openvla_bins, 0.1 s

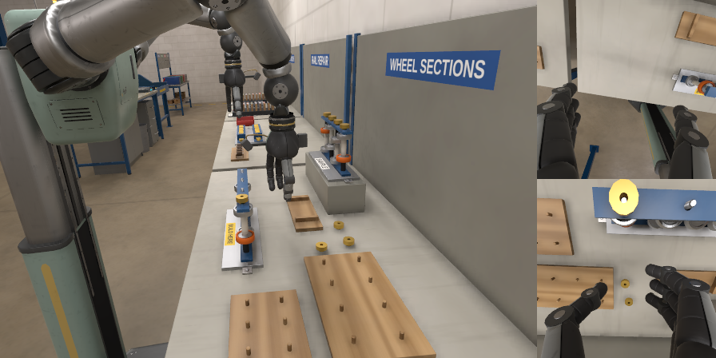R 38 23 814, 4 94 35, -18 -33 92, 58, tips 0 -36 144, 23 34 146, 0 40 147, -23 34 146. L -116 -252 1233, 5 94 35, 18 34 -93, 126, tips 0 76 145, 23 -74 147, 0 -74 147, -23 -74 147. Base. Camera 488, -5 -94 -35

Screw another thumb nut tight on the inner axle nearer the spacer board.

140 135 133 125 92 114 113 128 128 128 128 128 128 128 128 128 128 128 128 127 128 128 128 128 128 255 128 128 128 128 128 128 128 128 128 128 128 128 128 128 128
